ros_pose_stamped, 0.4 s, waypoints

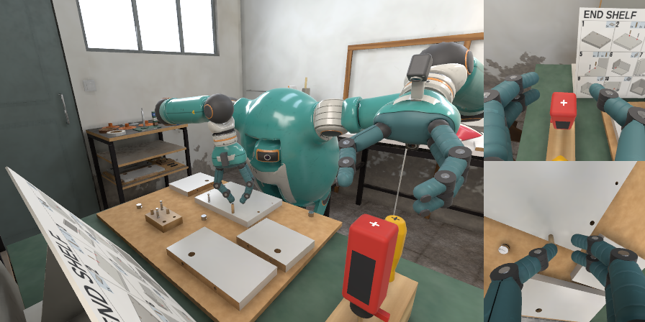R 434 138 83, -7 15 -99, -50 85 16, 16, tips 0 -17 146, 12 16 147, -12 16 147. L 585 507 273, 86 -3 -50, -5 -100 -2, 61, tips 0 40 145, 12 -39 147, -12 -39 147. Base. Camera 874 567 391, -69 -64 -32, -67 74 -3
right_pose: {position: {x: 0.4337, y: 0.1383, z: 0.0831}, orientation: {x: 0.263, y: -0.961, z: -0.081, w: 0.012}}
right_gripper: {position: 0.0163}
right_thumb: {thumb_x: 0.0000, thumb_y: -0.0173, thumb_z: 0.1456}
right_index: {index_x: 0.0115, index_y: 0.0163, index_z: 0.1467}
right_middle: {middle_x: -0.0115, middle_y: 0.0159, middle_z: 0.1465}
left_pose: {position: {x: 0.5846, y: 0.5066, z: 0.2733}, orientation: {x: 0.866, y: -0.028, z: 0.499, w: 0.003}}
left_gripper: {position: 0.0612}
left_thumb: {thumb_x: 0.0000, thumb_y: 0.0397, thumb_z: 0.1452}
left_index: {index_x: 0.0115, index_y: -0.0387, index_z: 0.1467}
left_middle: {middle_x: -0.0115, middle_y: -0.0386, middle_z: 0.1466}
base: {forward: 0.0000, left: 0.0000, turn_left: 0.000}

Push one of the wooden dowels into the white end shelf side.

right_pose: {position: {x: 0.4321, y: 0.1393, z: 0.0696}, orientation: {x: 0.264, y: -0.961, z: -0.079, w: 0.017}}
right_gripper: {position: 0.0159}
right_thumb: {thumb_x: 0.0000, thumb_y: -0.0176, thumb_z: 0.1456}
right_index: {index_x: 0.0115, index_y: 0.0170, index_z: 0.1466}
right_middle: {middle_x: -0.0115, middle_y: 0.0156, middle_z: 0.1468}
left_pose: {position: {x: 0.5845, y: 0.5063, z: 0.2735}, orientation: {x: 0.866, y: -0.028, z: 0.499, w: 0.003}}
left_gripper: {position: 0.0614}
left_thumb: {thumb_x: 0.0000, thumb_y: 0.0399, thumb_z: 0.1452}
left_index: {index_x: 0.0115, index_y: -0.0386, index_z: 0.1467}
left_middle: {middle_x: -0.0115, middle_y: -0.0385, middle_z: 0.1466}
base: {forward: 0.0001, left: 0.0001, turn_left: 0.000}
